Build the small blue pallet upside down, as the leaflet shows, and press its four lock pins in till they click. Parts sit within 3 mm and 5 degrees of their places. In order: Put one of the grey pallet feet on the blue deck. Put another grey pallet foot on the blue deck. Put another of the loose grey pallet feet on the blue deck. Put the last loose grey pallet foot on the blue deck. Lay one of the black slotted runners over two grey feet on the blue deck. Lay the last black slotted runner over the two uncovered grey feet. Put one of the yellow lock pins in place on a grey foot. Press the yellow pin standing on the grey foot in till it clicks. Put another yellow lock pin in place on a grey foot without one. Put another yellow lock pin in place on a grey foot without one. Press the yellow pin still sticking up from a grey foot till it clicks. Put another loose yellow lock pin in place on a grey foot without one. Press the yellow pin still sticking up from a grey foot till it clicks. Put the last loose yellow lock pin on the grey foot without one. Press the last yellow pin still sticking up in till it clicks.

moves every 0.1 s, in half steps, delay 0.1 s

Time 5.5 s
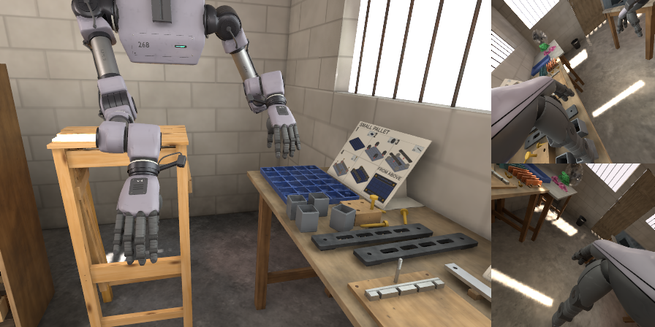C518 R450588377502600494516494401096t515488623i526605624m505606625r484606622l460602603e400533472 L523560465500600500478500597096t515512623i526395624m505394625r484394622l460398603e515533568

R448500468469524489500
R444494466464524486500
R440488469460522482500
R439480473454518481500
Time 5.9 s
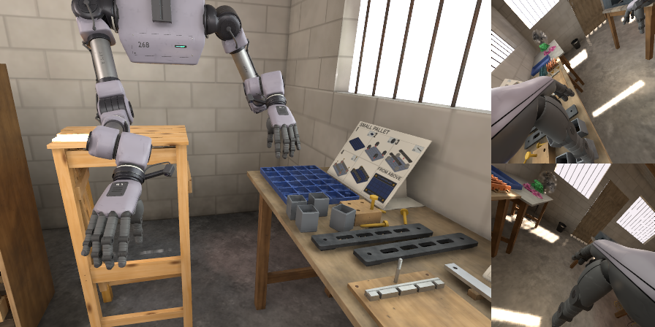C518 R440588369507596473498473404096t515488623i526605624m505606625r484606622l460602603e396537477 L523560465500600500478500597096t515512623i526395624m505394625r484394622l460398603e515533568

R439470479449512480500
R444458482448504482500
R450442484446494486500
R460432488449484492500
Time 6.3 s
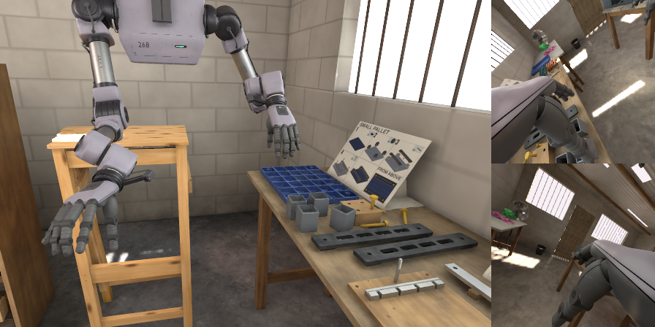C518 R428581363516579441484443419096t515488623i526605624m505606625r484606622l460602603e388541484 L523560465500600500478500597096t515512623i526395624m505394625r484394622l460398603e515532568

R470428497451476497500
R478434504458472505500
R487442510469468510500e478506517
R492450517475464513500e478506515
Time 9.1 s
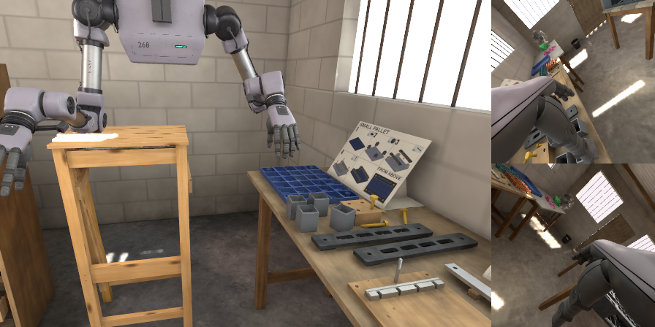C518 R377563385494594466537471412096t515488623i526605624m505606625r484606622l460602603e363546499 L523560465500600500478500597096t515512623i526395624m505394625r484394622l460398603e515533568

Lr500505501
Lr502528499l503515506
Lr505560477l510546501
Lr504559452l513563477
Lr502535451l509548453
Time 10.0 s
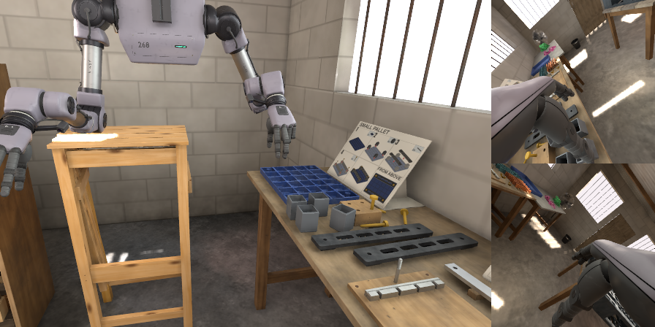C518 R377563385494594466537471412096t515488623i526605624m505606625r484606622l460602603e363546499 L523560465500600500478500597096t515512623i526395624m505394625r489460569l473463563e515533568

R500458504485500494500 L519512492500478500500t500494501i499506501m500506500
R499428508475498491500 L532524484500460500500t500491501i499509501m500509500
R497404512467496490500 L542540479500444500500t500489501i499510500m500511500
R500394514462496488500 L544554479500436500500t500494500i499509500m500510500
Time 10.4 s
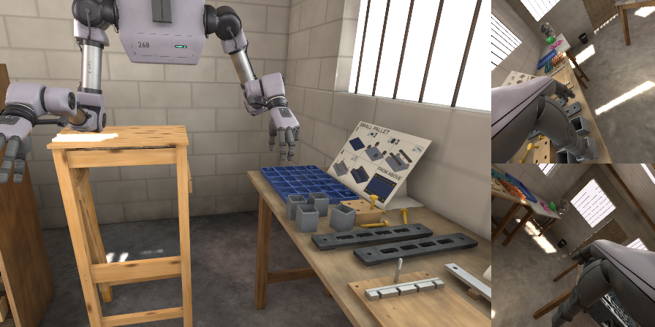C518 R377555386497590457536461415096t515488623i526605624m505606625r484606622l460602603e361546502 L527562464499600500464500593091t515507624i525401626m505399625r489460566l473462559e510536564

R500388518458498487500 L544562479500432498500t500495500i500504500m500505500
R503390526458498485500 L544564481502430498500t500498500m500501500
R504394536458496485500 L544564479502430498500t500488501i500505500m500505500r500499498l500500499
R509406541462496486500 L542564479500432498500t500498500i500502500m500502500r500499500l500500501
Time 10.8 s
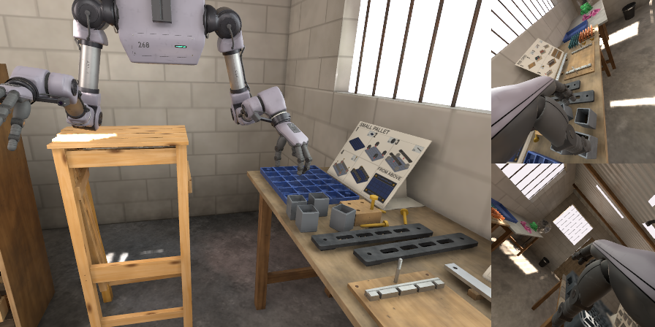C518 R378532389506575434533436430096t515488623i526605624m505606625r484606622l460602603e354546509 L536574459499600500426499567076t515499624i525408626m505408625r489460566l473462559e496544553

R509432547469498489500 L542564479500432498500t500492500i500503500m500504500r500500499l500500499
R509456543475498491500 L542566481500430498500t500504499i500498500m500499500r500500501l500500501
R505482526 L542564481502432496500
L536560482502438496500r500500501
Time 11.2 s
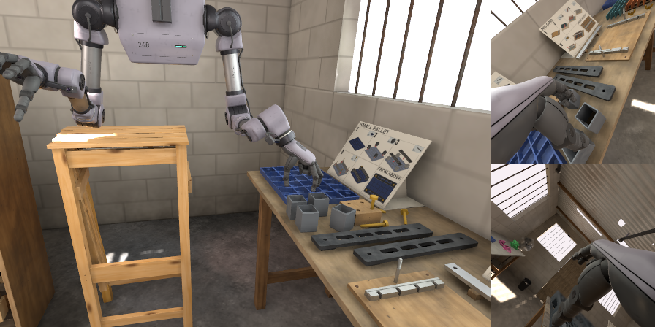C518 R379517397512557419529420448096t515488623i526605624m505606625r484606622l460602603e353545519 L544587455499600500403499525066t515492625i524411626m505411625r489460565l473462559e492546538

L530546484500450498500
L521532490500464498500
L512516497500482498500
R500500500 L502506498500494500500
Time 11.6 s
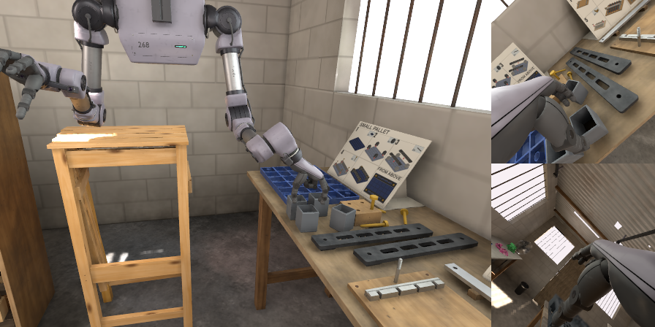C518 R380516398513556418528419449096t515488623i526605624m505606625r484606622l460602603e353545520 L551597452500600500401500489072t515497624i524410626m505410625r489460566l473462560e493546525

hold
hold
L500516502
L498530502
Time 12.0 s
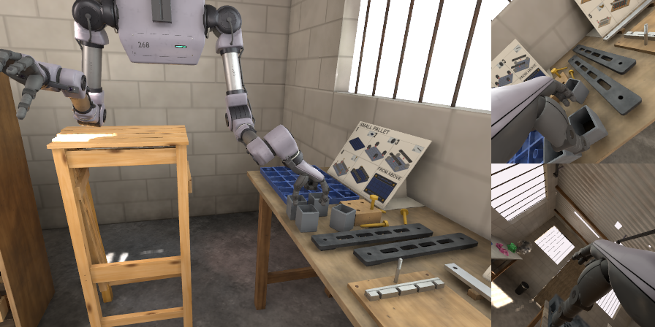C518 R380516398513556418528419449096t515488623i526605624m505606625r484606622l460602603e353545520 L551598452500600500401500486072t515497624i524410626m505410625r489460566l473462560e493546524

L496538502
L498534500
L500534500
L502530500
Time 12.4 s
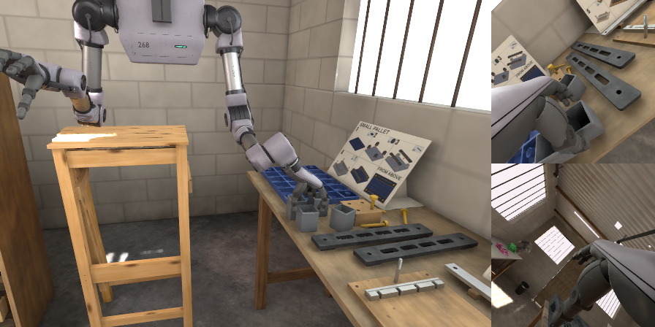C518 R380516398513556418528419449096t515488623i526605624m505606625r484606622l460602603e353545520 L551605452500600500401500486072t515497624i524410626m505410625r489460566l473462560e492546523

L500518500
hold
hold
hold
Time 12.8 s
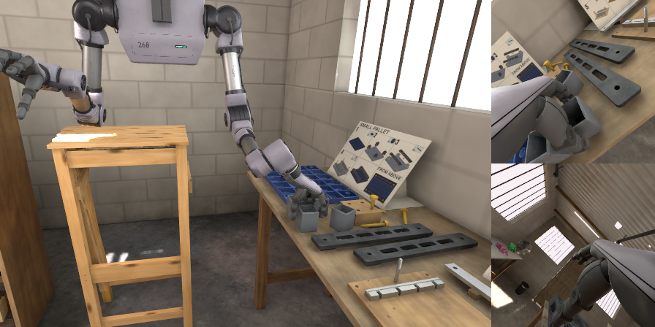C518 R380516398513556418528419449096t515488623i526605624m505606625r484606622l460602603e353545520 L551609452500600500401500486072t515497624i524410626m505410625r489460566l473462560e492545522

Lt500495500i500502500m500504500
Lt500493500i500504500m500505500
Lm500505500
Lt500494500i500504500m500505500
Lt500495500i500504500m500505500
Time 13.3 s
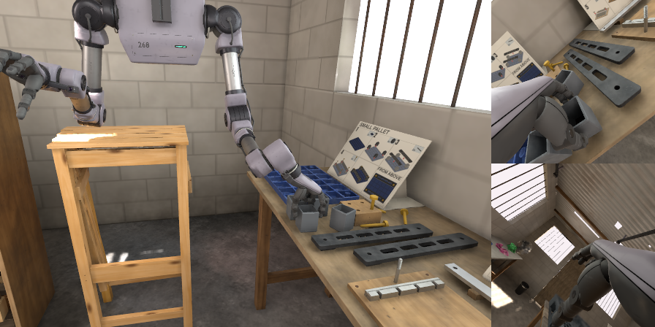C518 R380516398513556418528419449096t515488623i526605624m505606625r484606622l460602603e353545520 L551609452500600500401500486061t515491624i524413626m505415625r489460566l473462560e492545523

Li500504500m500505500
Lt500496500i500504500m500505500
Lt500501500i500505500m500500499
Li500505500m500499500
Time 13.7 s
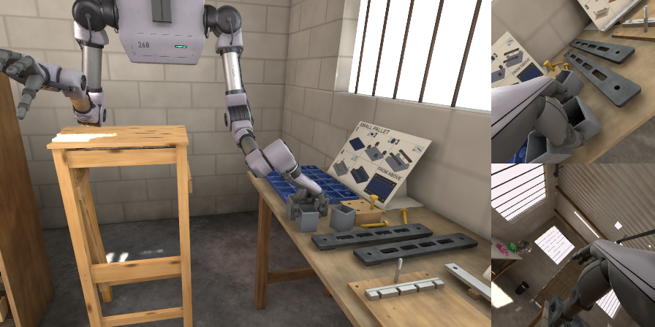C518 R380516398513556418528419449096t515488623i526605624m505606625r484606622l460602603e353545520 L551609452500600500401500486054t515487624i524418626m505419626r489460566l473462560e492545523

Li500505500
L500486500t500488499m500506499r500500499l500500499
L502462500t502475497i499509499m500512498r500500497l500500497
L507434505500504500500t503465492i499514497m500516496
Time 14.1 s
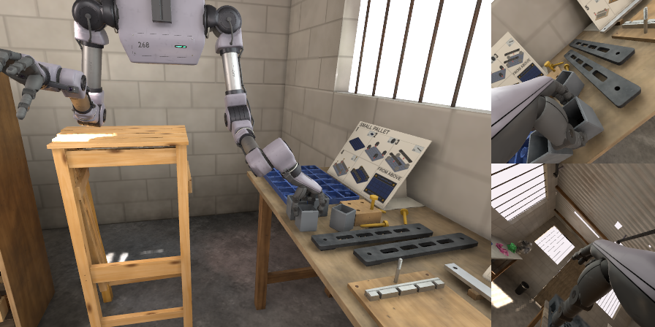C518 R380516398513556418528419449096t515488623i526605624m505606625r484606622l460602603e353545520 L551607452500600500401500486052t515487624i523420626m505420625r489460566l473462559e492546523

L511412511500508500500r500500497
L519404524500510498500t503467492i499517497m500517496r500500497l500500498
L530404533500512498500t503468492l500500498
L544420547502512500500r500500497l500500498
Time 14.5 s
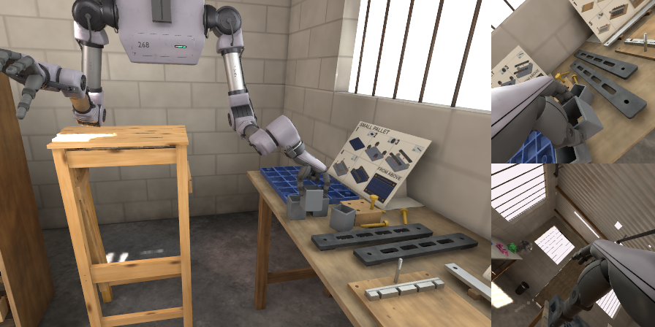C518 R380516398513556418528419449096t515488623i526605624m505606625r484606622l460602603e353545520 L554589456501600499400501492050t515485624i523420625m505420625r489460562l473462556e496546529

L559440562502512500500r500500497l500500498
L568466571502512498500
L573492578500512498500r500499497l500499498
L571514576500512500500
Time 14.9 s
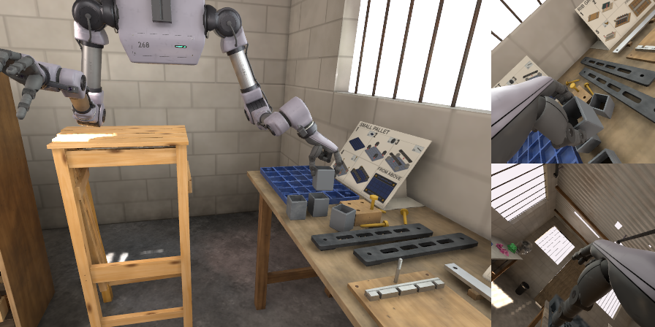C518 R380516398513556418528419449096t515488623i526605624m505606625r484606622l460602603e353545520 L566579469502600500400502501050t515485624i523420625m505420625r489460559l473462554e512541544

L571528576500512500500
L571536574500512498500r500499499l500499498
L567542573500512498500
L560540564500510498500
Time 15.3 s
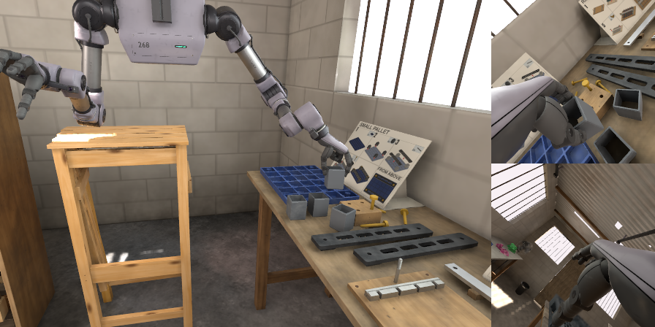C518 R380516398513556418528419449096t515488623i526605624m505606625r484606622l460602603e353545520 L580585484503600500400503509050t515485624i523420625m505420625r488458556l473461552e529525564

L548532553500508498500
L532520535
L514508515
hold
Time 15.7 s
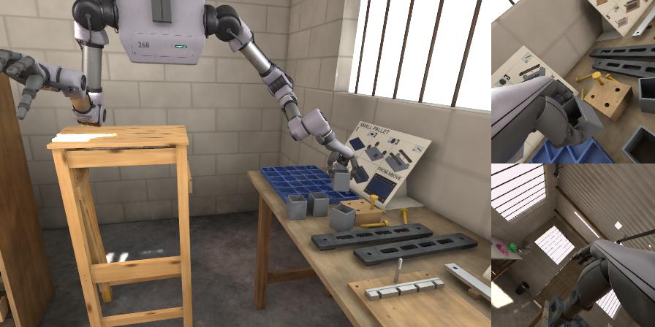C518 R380516398513556418528419449096t515488623i526605624m505606625r484606622l460602603e353545520 L589591494503600500401503514050t515485624i523420625m505420625r488458556l472461551e536515571

hold
hold
B500500503
B500500513
B500499528
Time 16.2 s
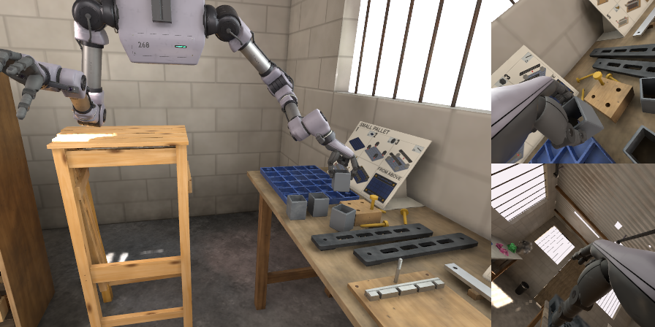C518 R380516398513556418528419449096t515488623i526605624m505606625r484606622l460602603e353545520 L589591494504600500401504514050t515485624i523420625m505420625r488458556l472461551e536515571

B501499543
L500500502 B501499555
B501499566
B501498573
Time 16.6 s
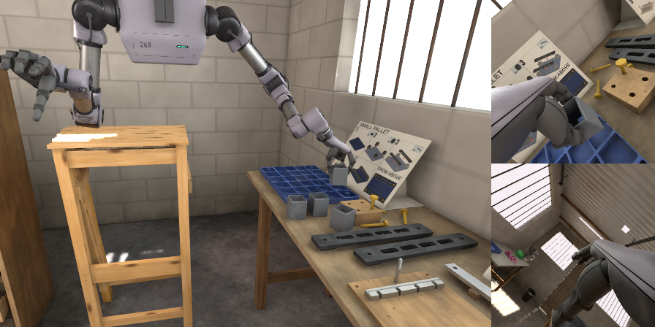C518 R395516394522556420534419453096t515488623i526605624m505606625r484606622l460602603e355545512 L592591512503600500400503503050t515485624i523420625m505420625r488458556l472461551e531515583

B501498577
B502498576
B502498573
B501498567
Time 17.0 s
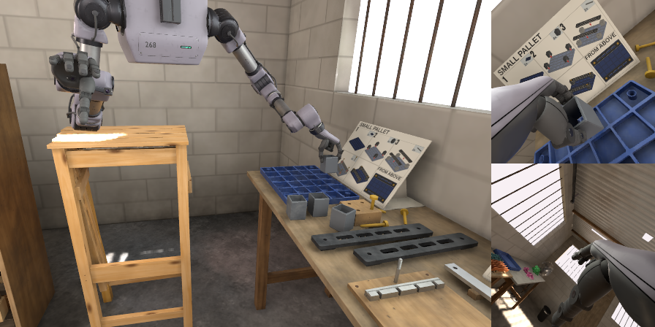C518 R424516390538556427543419461096t515488623i526605624m505606625r484606622l460602603e360545497 L592591548503600501402503481050t515485624i523420625m505420625r488458556l472461551e517515604

B501498560
B501499548
B501499534
B500500518
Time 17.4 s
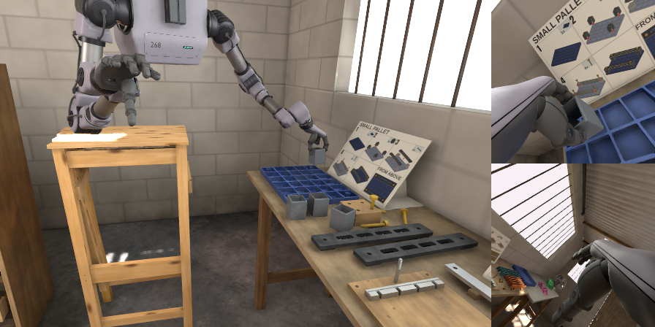C518 R448516392551556434549419469096t515488623i526605624m505606625r484606622l460602603e367545486 L586591577503600501407503465050t515485624i523420625m505420625r488458556l472461551e503515619

hold
hold
hold
hold
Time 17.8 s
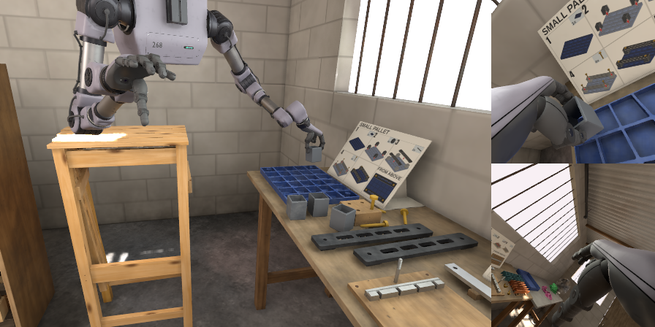C518 R453516393553556436550419470096t515488623i526605624m505606625r484606622l460602603e368545484 L584591582503600501408504462050t515485624i523420625m505420625r488458556l472461551e500515621

hold
L504512522500510502500
L511524543498520504500
L512534553498524504500
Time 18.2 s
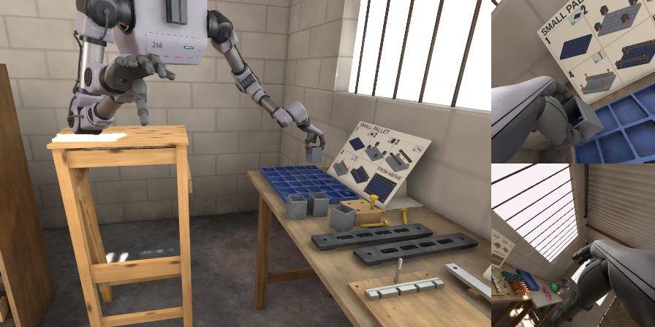C518 R453516393553556436550419471096t515488623i526605624m505606625r484606622l460602603e368545484 L585591583503600501407503464050t515485624i523420625m505420625r488458556l472461551e500514622

L509536541498520504500
L505528524500512504500
L503514512500506502500
hold
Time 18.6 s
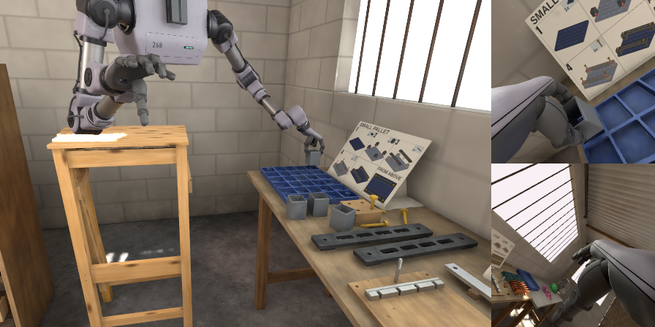C518 R453516393553556436550419471096t515488623i526605624m505606625r484606622l460602603e368545484 L586598591500600501403500477050t515485624i523420625m505420625r488458556l472461551e501511624

hold
hold
hold
hold
L500508498508500501500
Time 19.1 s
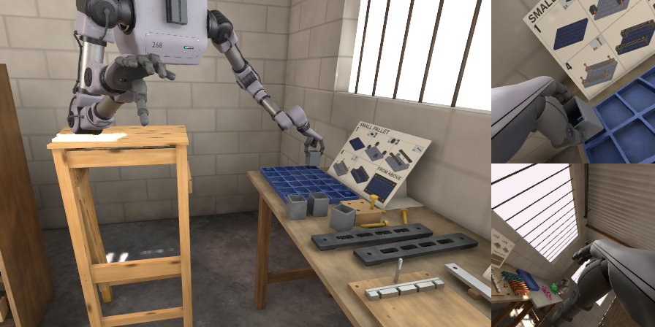C518 R453516393553556436550419471096t515488623i526605624m505606625r484606622l460602603e368545484 L587599592500600501402500478050t515485624i523420625m505420625r488458556l472461551e501511624

L500518496514500502500
L499522494512500503500
L500522498
L500522502
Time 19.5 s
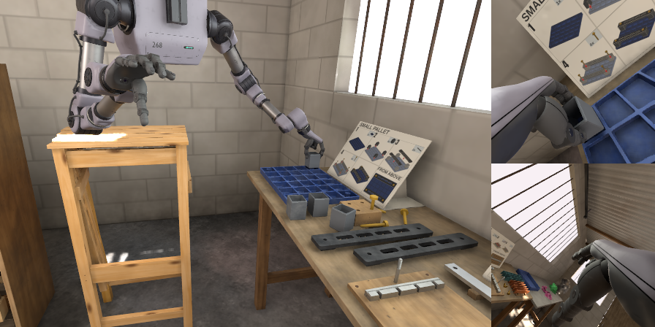C518 R453516393553556436550419471096t515488623i526605624m505606625r484606622l460602603e368545485 L587602591498600507402500478050t515485624i523420625m505420625r488458556l472461551e499517620

L500524502
L500522500
L500520500
L500514500
